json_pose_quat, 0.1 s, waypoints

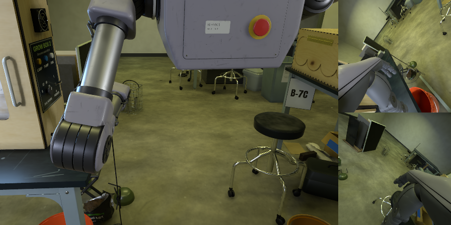R 487 -386 369, 0 0 -100, 100 0 0, 96, tips 15 -12 123, 26 105 124, 5 106 125, -16 106 122, -40 102 103. L 250 336 101, -1 23 -97, -100 8 3, 81, tips 15 1 124, 25 -94 126, 5 -95 125, -15 -95 122, -38 -94 107. Base. Camera -590 202 526, 91 -13 -40, -14 -99 1
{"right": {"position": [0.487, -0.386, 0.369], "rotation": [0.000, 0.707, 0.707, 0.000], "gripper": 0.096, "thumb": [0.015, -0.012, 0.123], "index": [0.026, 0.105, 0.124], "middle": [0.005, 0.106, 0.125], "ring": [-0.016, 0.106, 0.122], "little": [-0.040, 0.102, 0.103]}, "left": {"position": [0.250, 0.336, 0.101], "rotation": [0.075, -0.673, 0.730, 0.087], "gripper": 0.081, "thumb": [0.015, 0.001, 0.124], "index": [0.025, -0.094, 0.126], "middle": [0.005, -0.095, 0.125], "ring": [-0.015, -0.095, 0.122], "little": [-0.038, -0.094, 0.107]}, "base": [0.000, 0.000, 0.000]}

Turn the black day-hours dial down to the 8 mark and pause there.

{"right": {"position": [0.487, -0.386, 0.370]}, "left": {"position": [0.263, 0.354, 0.111], "rotation": [0.124, -0.641, 0.742, 0.154], "gripper": 0.063, "thumb": [0.015, -0.010, 0.124], "index": [0.024, -0.084, 0.126], "middle": [0.005, -0.084, 0.125], "ring": [-0.014, -0.085, 0.122], "little": [-0.036, -0.086, 0.109]}}
